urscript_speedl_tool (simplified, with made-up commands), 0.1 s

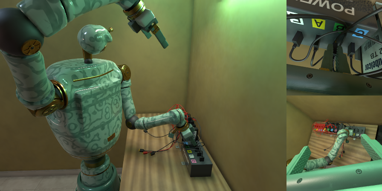R 47 8 633, 53 69 49, 44 27 -86, 110. L 283 585 787, 54 84 1, -2 0 100, 8. Base. Camera 700, -1 34 94, 100 2 0

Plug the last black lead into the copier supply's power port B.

right: speedl(in_tool([0.000, 0.000, 0.000, 0.00, 0.00, 0.00]), a=5)
right: rq_move(0)
left: speedl(in_tool([-0.013, 0.022, -0.012, 0.01, -0.02, -0.06]), a=5)
left: rq_move(255)
set_base([0.000, 0.000, 0.00])
